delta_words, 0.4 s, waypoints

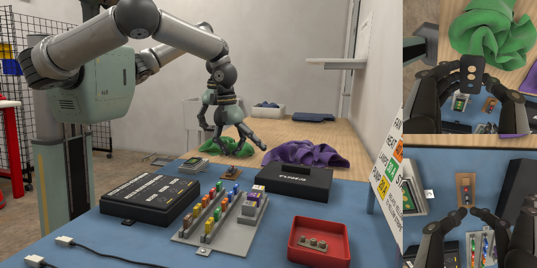R 97 241 906, 12 99 -4, 95 -12 -29, 3, tips 0 -14 143, 23 97 134, 0 7 144, -23 102 129. L 46 208 1147, -4 100 1, 98 4 -21, 36, tips 0 29 145, 23 -24 146, 0 -24 146, -23 -24 146. Base. Camera 324, 0 20 98, 100 -1 0

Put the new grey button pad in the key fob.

R right 2 down 1 near 2 open 10t500497501i500505495m500507502r500501500 L right 0 tipaway 0 close 15t500476492i500515495m500515495r500515495 B500500500
